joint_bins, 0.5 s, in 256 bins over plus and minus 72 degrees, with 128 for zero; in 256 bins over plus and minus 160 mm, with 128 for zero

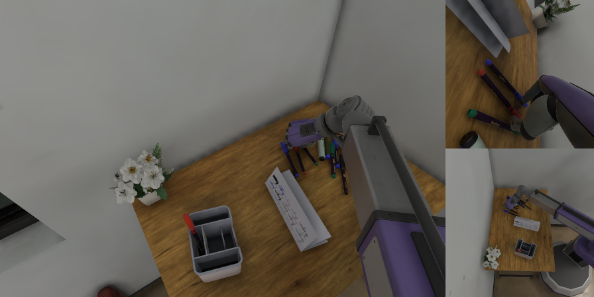R joints 86 82 201 -139 71 60, 213 -717 14, 7 -42 -90, 97 25 -5, 4, tips 15 33 122, 15 66 123, 6 37 87, -8 31 78, -18 32 70. Torso joints 559. Camera 259 -147 638, 22 -63 -75, -97 -24 -8

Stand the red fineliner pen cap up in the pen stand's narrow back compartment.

128 128 129 128 128 128 16 128 122 130 128 130 128 128 128 129 128 129 129 127 128 129 128
